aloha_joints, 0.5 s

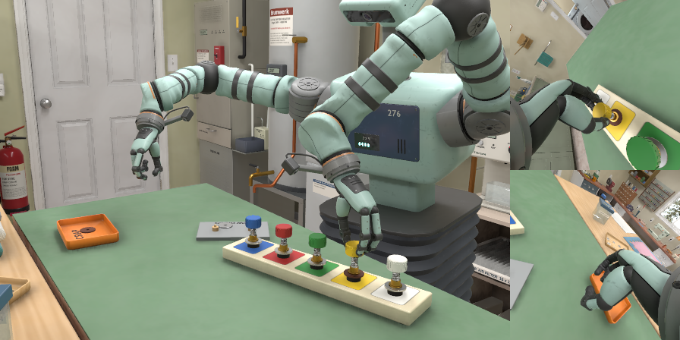R joints 77 93 -68 104 114 -52 30, 540 -328 979, -5 17 -98, 96 29 0, 14, tips 14 20 90, 14 58 92, 6 36 62. L joints 137 36 -134 103 133 -86 173, 497 171 947, -2 0 -100, -23 -97 0, 21, tips 14 -21 104, 21 -55 106, 6 -54 105. Torso joints 205. Base. Camera 1191 576 1263, -72 -65 -23, -67 74 0
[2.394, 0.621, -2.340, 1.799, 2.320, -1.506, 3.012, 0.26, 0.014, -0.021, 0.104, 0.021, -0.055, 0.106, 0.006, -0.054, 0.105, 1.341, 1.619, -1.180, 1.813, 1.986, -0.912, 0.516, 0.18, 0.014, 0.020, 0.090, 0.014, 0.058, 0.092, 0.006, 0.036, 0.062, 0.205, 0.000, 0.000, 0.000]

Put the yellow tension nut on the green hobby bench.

[2.465, 0.480, -2.498, 1.683, 2.593, -1.449, 3.008, 0.08, 0.016, -0.041, 0.098, 0.019, -0.043, 0.103, 0.005, -0.046, 0.102, 1.341, 1.619, -1.179, 1.812, 1.988, -0.912, 0.515, 0.18, 0.014, 0.019, 0.091, 0.014, 0.058, 0.092, 0.006, 0.037, 0.062, 0.205, 0.000, 0.000, 0.000]
